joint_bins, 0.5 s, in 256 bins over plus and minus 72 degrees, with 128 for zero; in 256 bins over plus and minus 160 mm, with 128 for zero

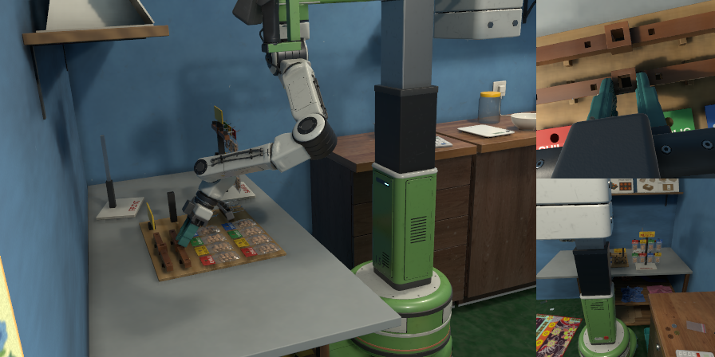R joints -87 63 123 115 -20 -52 -57, 722 98 847, 59 1 -81, 2 -100 0, 25. Torso joints 549. Base. Camera 899 1550 1459, -29 -91 -29, -95 31 -6

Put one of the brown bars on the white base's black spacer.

136 130 117 142 121 110 126 43 127 128 128 128
